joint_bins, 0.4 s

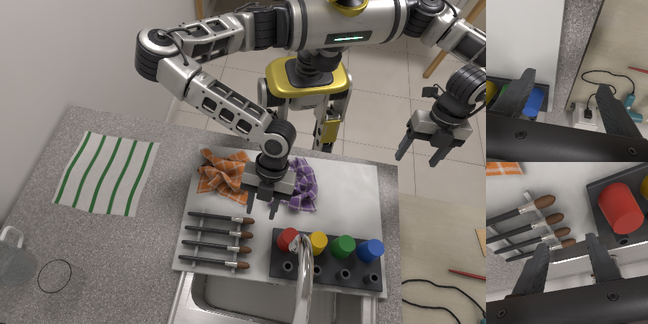R joints 123 55 -124 114 -99 72 -98, 476 -279 302, 37 -15 -92, 40 92 1, 43. L joints 86 38 -66 117 84 -102 55, 416 111 353, 24 -10 -97, 35 94 0, 72. Torso joints 445. Base. Camera 702 -379 1011, -45 10 -89, 16 99 3

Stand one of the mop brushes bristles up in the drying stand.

126 128 127 123 132 147 172 94 128 128 128 128 128 128 128 166 128 128 128 128
